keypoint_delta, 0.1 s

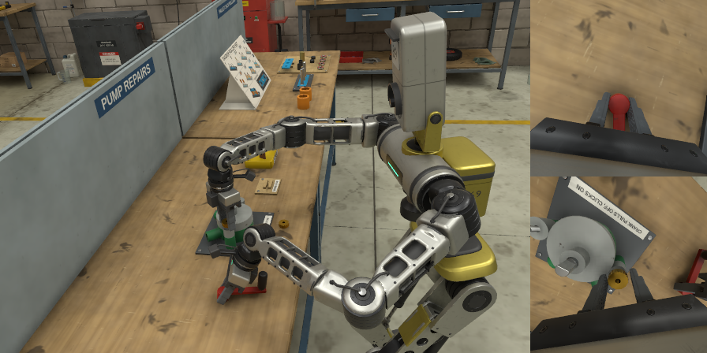R -170 778 1057, 0 100 0, 57 0 -82, 39. L -177 858 856, -53 85 0, 4 3 100, 31. Base. Camera 1725, -4 51 86, 100 8 0

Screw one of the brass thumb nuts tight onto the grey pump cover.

R500500500499500499501500501 L500500500500500490501500510 B500500500
